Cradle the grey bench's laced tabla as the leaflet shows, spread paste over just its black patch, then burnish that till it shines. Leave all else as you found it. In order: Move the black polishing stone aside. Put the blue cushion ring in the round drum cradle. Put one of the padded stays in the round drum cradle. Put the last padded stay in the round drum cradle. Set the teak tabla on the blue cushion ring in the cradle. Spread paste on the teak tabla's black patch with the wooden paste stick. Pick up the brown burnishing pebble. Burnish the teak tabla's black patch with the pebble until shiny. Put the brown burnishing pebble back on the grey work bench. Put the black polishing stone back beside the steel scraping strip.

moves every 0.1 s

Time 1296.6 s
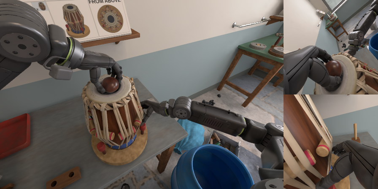C542 R494609336424557469462499592081t513489603i518589604m503590605r490590602l476588585e602586292 L475553320510599510429514431042t513488604i518434605m504432605r489438602l477438592e393551276 E486543

L477502477
L499502499
L520502519
L528503527
L516503515
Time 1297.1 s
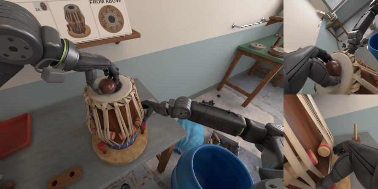C542 R494609336424557469462499593081t513489603i518590604m503590605r490590602l476588585e603586293 L475553321510599510429514431042t513488604i518435605m504432605r489438602l477438592e394551277 E486543

L493502491
L479502478
L479502479
L494502494
L515502514
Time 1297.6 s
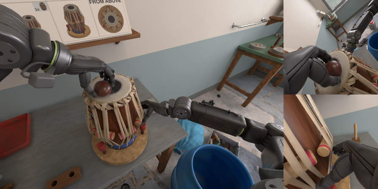C542 R494609336424557469462499592081t513489603i518589604m503590605r490590602l476588585e603586293 L472553317510599511429515431042t513488604i518435605m504432605r489438602l477438592e390552274 E486543

L522503520
L514503512
L502502501
hold
hold
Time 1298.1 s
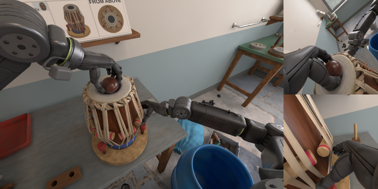C542 R494609336424557469462499592081t513489603i518589604m503590605r490590602l476588585e603586293 L476553321510599510429514431042t513488604i518435605m504432605r489438602l477438592e394551278 E486543

hold
hold
L492503492500499500500
L479502479
L478502478
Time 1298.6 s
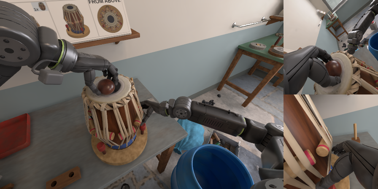C542 R494609336424557469462499592081t513489603i518589604m503590605r490590602l476588585e602586292 L473553318510599510430514430042t513488604i518435605m504432605r489438602l477438592e392551275 E486543

L491502491
L512502512
L529503528
hold
L501503499
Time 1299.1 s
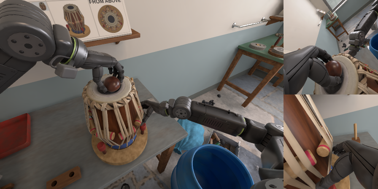C542 R494609336424557469462500593081t513489603i518590604m503590605r490590602l476588585e602586292 L477553322510599510430514430042t513488604i518435605m504432605r489438602l477438592e395551279 E486543

L480502478t503466490i498518496m500512498r501503500
L470502469
L482502482
L506503506
L521503521
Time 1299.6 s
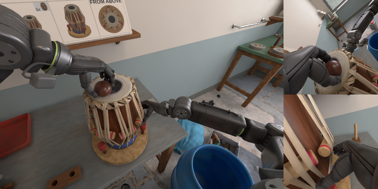C542 R494609336424557469462499593081t513489603i518590604m503590605r490590602l476588585e603586293 L472553317510599511430515430042t514488604i517434605m503432606r490438602l477438592e391552274 E486543

L522503521t501467490m501512497r501504499
L507503505
L486503485
L479503478
L485503484
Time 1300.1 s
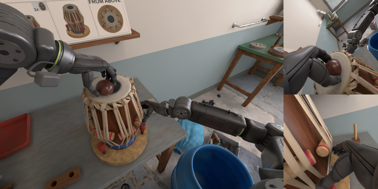C542 R494609336424557469462499592081t513489603i518589604m503590605r490590602l476588585e603586293 L472553317510599511430515430042t515487604i517434605m503432605r490438602l477438592e391552275 E486543

L502503502
L520503520
L522503521t499467490
L508503507
L487503486
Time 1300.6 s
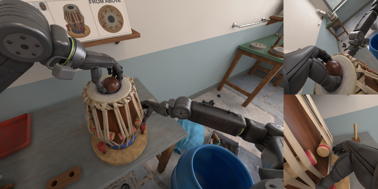C542 R494609336424557469462499593081t513489603i518589604m503590605r490590602l476588585e602586292 L476553321510599510430514430042t514488604i517434605m503432605r490438602l477438592e395552279 E486543

L471503471
L476503476
L499502498
L520502519
L529503528
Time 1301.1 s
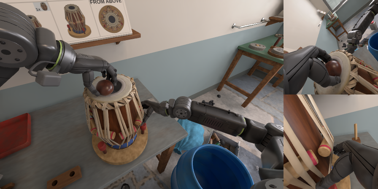C542 R494609336424557469462499593081t513489603i518590604m503590605r490590602l476588585e603586293 L474553319510599510430514430042t513488604i517434605m503432605r490438602l477438592e392553276 E486543

L517503516
L494503492
L479503478
L478503478
L493503493
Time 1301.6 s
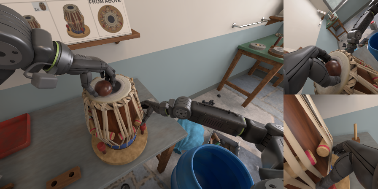C542 R494609336424557469462499592081t513489603i518589604m503590605r490590602l476588585e603586293 L472553316510599511430515430042t513488604i517434605m503432605r490437602l477438592e391553275 E486543

L513503513
L521503520
L515503514
L497503496
L479503478
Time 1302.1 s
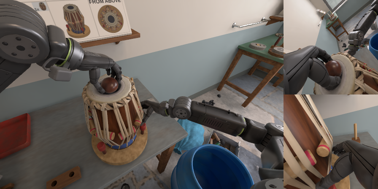C542 R494609336424557469462499592081t513489603i518589604m503590605r490590602l476588585e603586293 L476553320510599510430514430042t513488604i517434605m503432605r490437602l477438592e395552278 E486543

L478503477
L492502491
L512502512
L529503528
L524503522
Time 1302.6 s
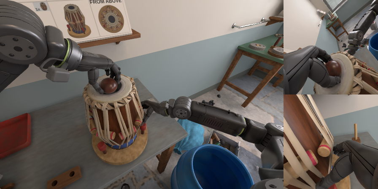C542 R494609336424557469462499593081t513489603i518590604m503590605r490590602l476588585e603586293 L477553321510599510430514430042t513488604i517434605m504432605r490438602l477438592e395553278 E486543

L501503499
L480503479
L471503471
L483502483
L506502506
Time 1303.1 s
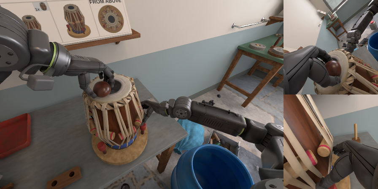C542 R494609336424557469462499592081t513489603i518589604m503590605r490590602l476588585e603586293 L471553316510599511430515430042t513488604i517434605m504432605r490437602l477438592e391554274 E486543

L521503520
L522503520
L507503505
L486503485
L479503479
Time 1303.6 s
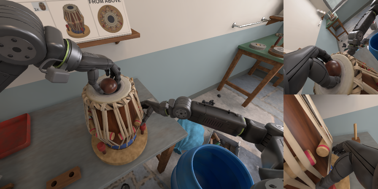C542 R494609336424557469462499592081t513489603i518589604m503590605r490590602l476588585e602586292 L474553318510599510430514430042t512488604i517434605m504432605r490437602l477438592e394553277 E486543

L485502485
L503502502
L521502520
L522503521t503467490r501504500
L508503506
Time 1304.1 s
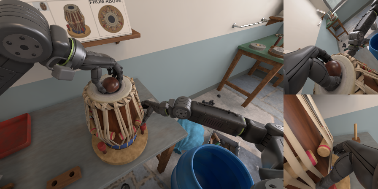C542 R494609336424557469462499593081t513489603i518589604m503590605r490590602l476588585e603586293 L477553321510599510430514430042t513488604i517434605m504432605r490437602l477438592e396553279 E486543

L487503486
L471503471
L476503476r501506499
L498502498
L519502518
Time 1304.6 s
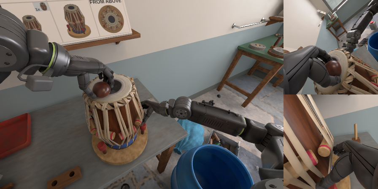C542 R494609336424557469462499593081t513489603i518590604m503590605r490590602l476588585e603586293 L472553316510599511430515430042t514488604i517434605m504432605r490438602l477438592e391554274 E486543

L529503527
L518503516
L494503493
L479503479
L478503478
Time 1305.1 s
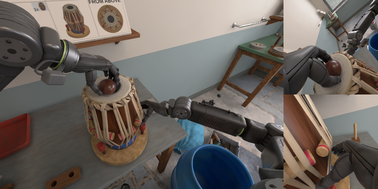C542 R494609336424557469462499592081t513489603i518589604m503590605r490590602l476588585e602586292 L473553317510599511430515430042t514488604i517434605m504432605r490438602l477438592e393554277 E486543

L492502492
L513502513
L521503520
L514503513t500467490
L504503502
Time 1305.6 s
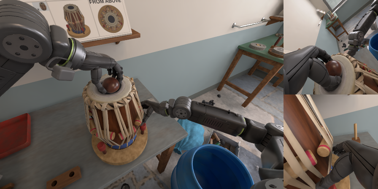C542 R494609336424557469462499593081t513489603i518589604m503590605r490590602l476588585e603586293 L477553321510599510430514430042t514488604i517435605m504433605r490438602l477438592e396553279 E486543

L498503497
hold
hold
hold
hold
L492503491
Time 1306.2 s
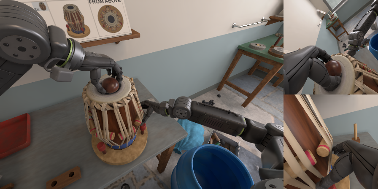C542 R494609336424557469462499592081t513489603i518589604m503590605r490590602l476588585e603586292 L476553320510599510430514430042t514488604i517434605m504432605r490438602l477438592e396553279 E486543

L479503478t499467490
L479503478499500500500
L493503492
L514502512
L529503528
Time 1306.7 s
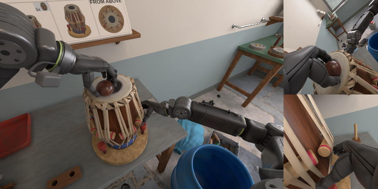C542 R494609336424557469462499593081t513489603i518590604m503590605r490590602l476588585e603586293 L473553317510599510430514430042t512488604i517435605m504432605r490437603l477438592e393554276 E486543

L523503521
L500503499
L480503479
L472503472
L483503483
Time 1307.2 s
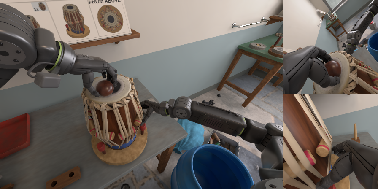C542 R494609336424557469462499592081t513489603i518589604m503590605r490590602l476588585e603586293 L472553316510599510430514430042t512488604i517434605m504432605r490437603l477438592e392554276 E486543

L506502506
L520503519t503467490
L522503520
L507503505
L486503485
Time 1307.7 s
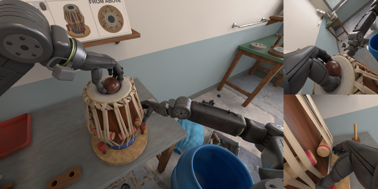C542 R494609336424557469462499593081t513489603i518589604m503590605r490590602l476588585e603586293 L477553320510599509430513430042t512488604i517435605m504432605r490438602l477438592e396553279 E486543

L479503478
L485503485
L503502502
L521502521
L522503521
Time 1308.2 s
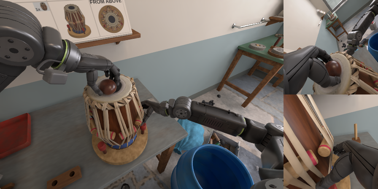C542 R494609336424557469462499593081t513489603i518590604m503590605r490590602l476588585e603586293 L476553320510599509430514430042t513488604i517435605m504433605r490438602l477438592e395553278 E486543

L508503506
L487503486
L471503471
L477503477
L499502498
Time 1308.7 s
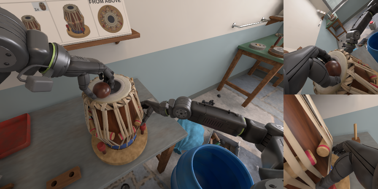C542 R494609336424557469462499592081t513489603i518589604m503590605r490590602l476588585e603586293 L471553314510599510430515430042t513488604i517434605m504432605r490438602l477438592e391554274 E486543

L520502519
L528503527
L516503515
L493503491
L479503479
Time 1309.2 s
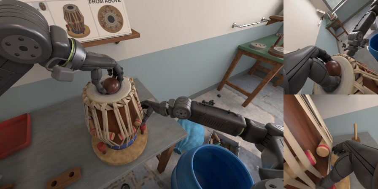C542 R494609336424557469462499592081t513489603i518589604m503590605r490590602l476588585e602586292 L476553319510599510430514430042t513488604i517434605m504432605r490437602l477438592e396553279 E486543

L479503479
L493503493
L514502513
L521503520
L514503513
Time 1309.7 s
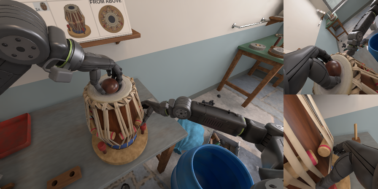C542 R494609336424557469462499593081t513489603i518590604m503590605r490590602l476588585e603586293 L477553320510599509430514430042t513488604i517435605m504433605r490438602l477438592e396553279 E486543

L496503495
L478502478
L478503477
L492502492
L513502512
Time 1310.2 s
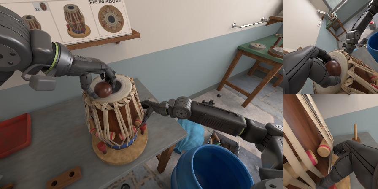C542 R494609336424557469462499592081t513489603i518589604m503590605r490590602l476588585e603586293 L472553315510599510430515430042t513488604i517435605m504432605r490438602l477438592e392554275 E486543

L529503528
L523503522
L501503499t502466490m500511498
L480503479
L472503471
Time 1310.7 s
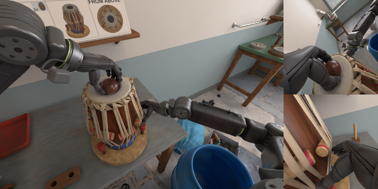C542 R494609336424557469462499592081t513489603i518589604m503590605r490590602l476588585e602586292 L475553318510599510430514430042t513487604i517434605m503432605r490437603l477438592e395553278 E486543

L483503483
L506502506
L521502520
L522503520
L507503505
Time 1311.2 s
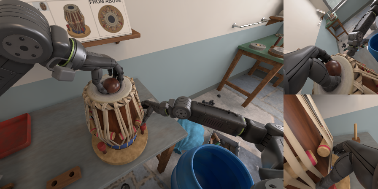C542 R494609336424557469462499593081t513489603i518589604m503590605r490590602l476588585e603586293 L478553320510599509430513430042t514488604i517434605m503432605r490438602l477438592e396553279 E486543

L485503485
L478503478
L485503485t500468491
L503502502
L521502521
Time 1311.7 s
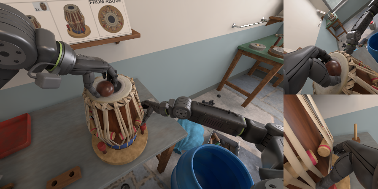C542 R494609336424557469462499592081t513489603i518589604m503590605r490590602l476588585e603586293 L474553316510599510430514430042t514488604i517434605m503432605r490438602l477438592e393554276 E486543

L522503521
L508503506t500466490
L487503486
L471503471
L477503477
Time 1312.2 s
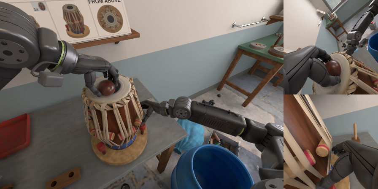C542 R494609336424557469462499592081t513489603i518589604m503590605r490590602l476588585e602586292 L473553315510599510430514430042t513488604i517434605m503432605r490437603l477438592e393553276 E486543

L499502498
L519503518
L528503527
L516503515
L494503492
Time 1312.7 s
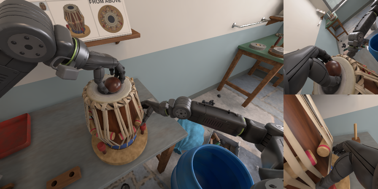C542 R494609336424557469462499593081t513489603i518589604m503590605r490590602l476588585e603586293 L478553321510599509430513430042t513488604i517434605m503432605r490437603l477438592e397553280 E486543

L479503479
L479503478
L493503493
L514502513
L521503520
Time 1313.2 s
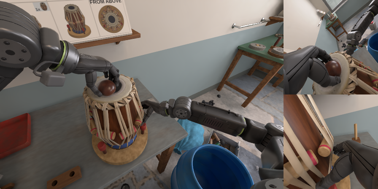C542 R494609336424557469462499593081t513489603i518590604m503590605r490590602l476588585e603586293 L475553317510599510430514430042t513488604i517435605m503432605r490437603l477438592e394553277 E486543

L514503513
L503503502
hold
hold
hold
L491503491
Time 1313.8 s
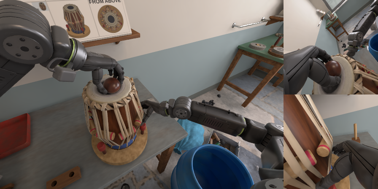C542 R494609336424557469462499592081t513489603i518589604m503590605r490590602l476588585e603586293 L478553320510599510430514430042t513488604i517434605m503432605r490437603l477438592e396553279 E486543

L479503478
L479503477
L494503492
L514502513
L529503528
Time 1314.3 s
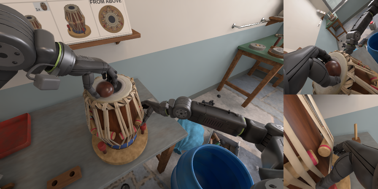C542 R494609336424557469462499593081t513489603i518590604m503590605r490590602l476588585e603586293 L475553317510599510430514430042t513488604i517435605m503432605r490437603l477438592e394553277 E486543

L523503521
L500503498
L480503479
L472503472
L484502484
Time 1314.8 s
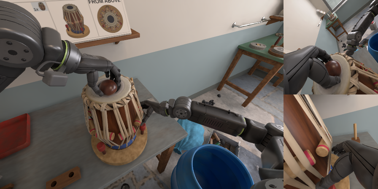C542 R494609336424557469462499592081t513489603i518589604m503590605r490590602l476588585e602586292 L474553316510599510430514430042t513488604i517434605m503432605r490437603l477438592e393553276 E486543

L507502507
L521502520
L521503520
L506503504
L485503484
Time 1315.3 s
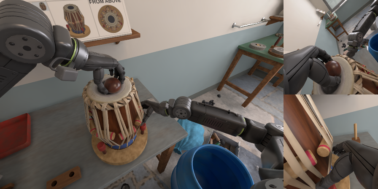C542 R494609336424557469462499593081t513489603i518589604m503590605r490590602l476588585e603586293 L478553320510599509430513430042t513488604i517435605m503432605r490437603l477438592e397553280 E486543

L479503478
L486503486
L504502504
L522502522
L522503521
